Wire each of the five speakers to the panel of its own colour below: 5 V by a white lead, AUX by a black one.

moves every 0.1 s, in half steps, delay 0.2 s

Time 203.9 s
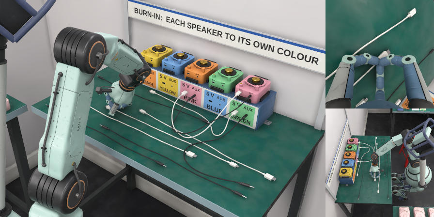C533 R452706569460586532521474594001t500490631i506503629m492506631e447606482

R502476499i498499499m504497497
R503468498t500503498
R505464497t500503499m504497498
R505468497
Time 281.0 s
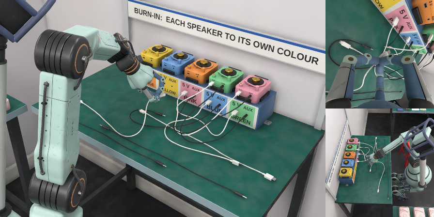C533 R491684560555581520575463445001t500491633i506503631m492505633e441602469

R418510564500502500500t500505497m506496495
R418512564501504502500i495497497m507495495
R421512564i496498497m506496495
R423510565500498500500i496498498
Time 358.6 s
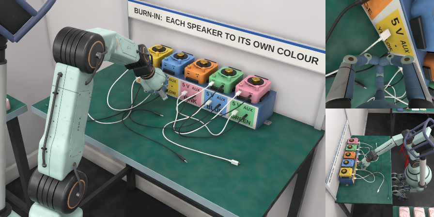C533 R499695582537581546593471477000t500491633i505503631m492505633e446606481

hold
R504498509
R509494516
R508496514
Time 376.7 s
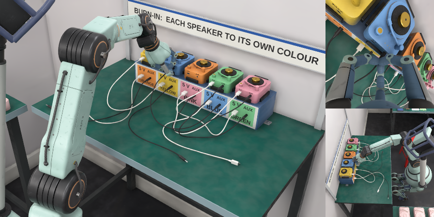C533 R506675590544583535586473456000t500491632i505502631m493507634e448608488

R495502494t500506497i494497496m509492492
Rt500505498i495498497m507493494
Ri496499497m506494494
Ri495499497
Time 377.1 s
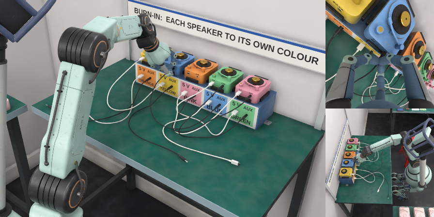C533 R505675590544583536586474456000t500491633i506502631m494507634e448608487

hold
R499498498t500504497m505494494
R497498495t500502498i497500499m503495496
R494498492t500498499i502503500m498498498
R491488487t500493500i507505501m492501499
R487478482t500495500i506504501m494501499
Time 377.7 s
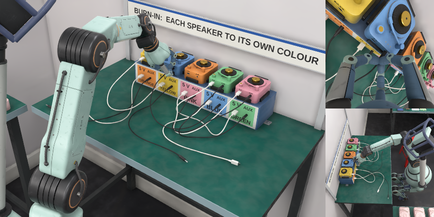C533 R505675589544583536586474456000t500491633i506502632m494506634e447607486

R480466465498502501500t500494500i507504501m493503500
R480458448498506501500
R507476434498518504500t500497500
R537500422495530506500i501501500
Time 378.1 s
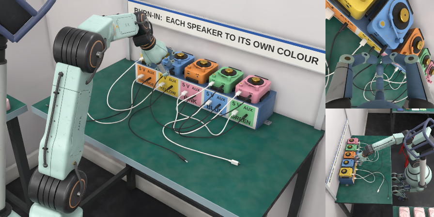C533 R501670583544583535586474455014t500485632i513507633m487507632e444604478

R553514420495536506500
R555516419496538508500
R553516420496538508500
R554514422495538506500
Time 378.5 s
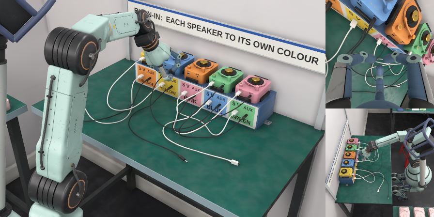C533 R509670566546586523575476438018t500483632i515508633m485508632e443603473

R555516419495540506500
R555516419496540505500
R553514420497538502500
R552512421497536502500
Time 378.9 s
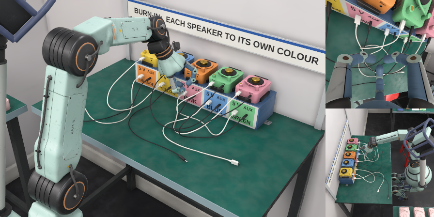C533 R521673547546589507555478419018t500482632i515508633m485508632e443602472

R552514418497538502500
R550512419498538501500
R548512419498538501500
R549512418498538501500
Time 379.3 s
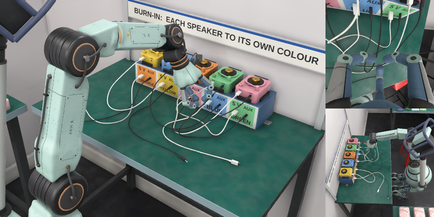C533 R532676529544590493531478407018t500482632i515508633m485508632e444603473

R549512418499538498500
R547516422499538498500
R545532426499536498500
R539550438499530498500
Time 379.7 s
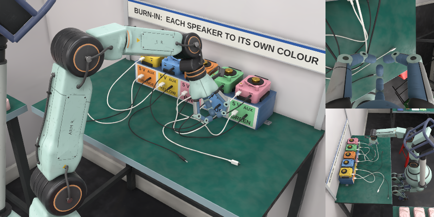C533 R543679510540590481503478402018t500482632i515508633m485508632e448604474

R526566457499520498500
R514576475497510500500
R504564492498504501500
R500548497500502500500
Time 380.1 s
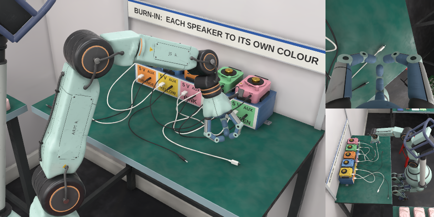C533 R550691498535590474484478404018t500482632i515508633m485508632e455607477

R500526500
hold
hold
hold
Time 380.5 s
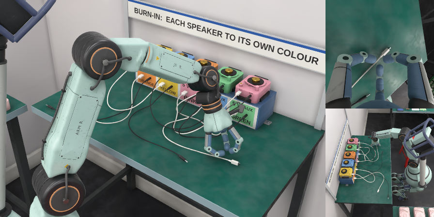C533 R550700498535590473483478404018t500482632i515508633m485508632e457608478

R509504491500494500500
R522512482500488500500
R527516476500486500500
R526516474500486500500
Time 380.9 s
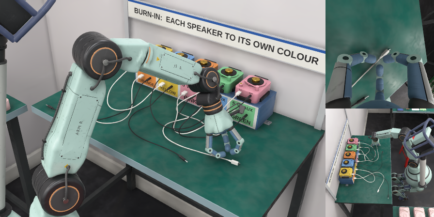C533 R553701496536590475487478403018t500482632i515508633m485508632e458608478

R516512474502488499500
R502506479
R491494487500498500500
R486488498
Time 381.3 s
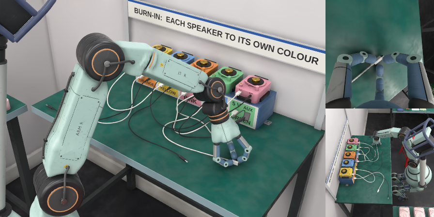C533 R556703490538590478495478402018t500482632i515508633m485508632e459608477

R477486509
R470486519
R469490522
R472492520
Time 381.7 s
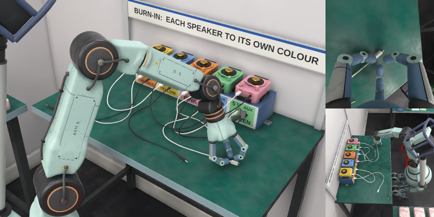C533 R551701492538590478495478403018t500482632i515508633m485508632e455606476

R484496512
hold
hold
R515506497500496500500
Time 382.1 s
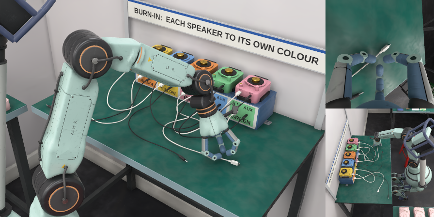C533 R547699495538590478495478403018t500482632i515508633m485508632e452605475

R527512493500492500500
R535514490
R536514489
R530512491
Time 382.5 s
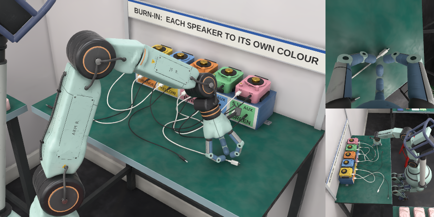C533 R552702493539590479499478402018t500482632i515508633m485508632e456607476

R520510490
R507506490
R499504488
R495502486
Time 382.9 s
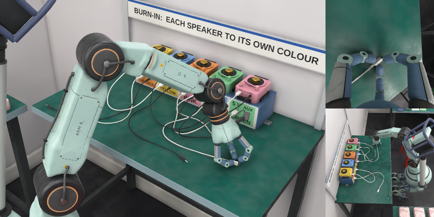C533 R557704491539590479499478402018t500482632i515508633m485508632e459608477

R493500487
R493498487
R493498487
R495498489
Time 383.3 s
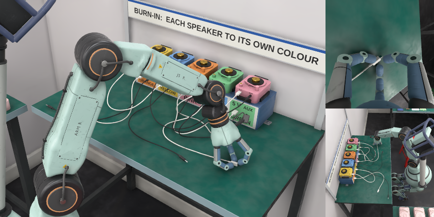C533 R556704488539590479499478402018t500482632i515508633m485508632e458607476

R495496494
R494492499
R491488504
R483486514
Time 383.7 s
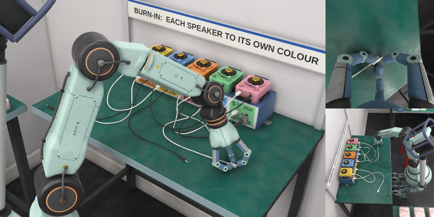C533 R554703487539590479499478402018t500482632i515508633m485508632e456606476

R475486523
R473492527
R473496524
R480498517
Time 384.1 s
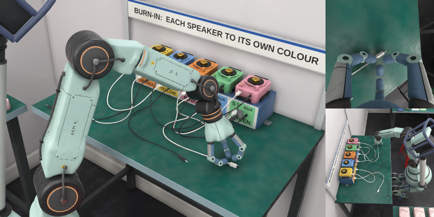C533 R550700491539590479499478402018t500482632i515508633m485508632e453605475

R490498510
hold
hold
hold
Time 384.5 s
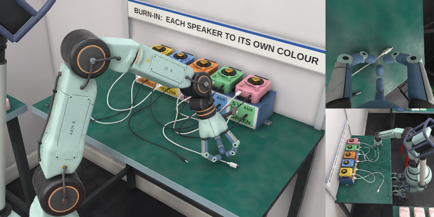C533 R547700494539590479499478402018t500482632i515508633m485508632e451605475

R511506495501508504500
R519510489503514508500
R524514485504510509500
R519516486506504508500
R513516491505502506500
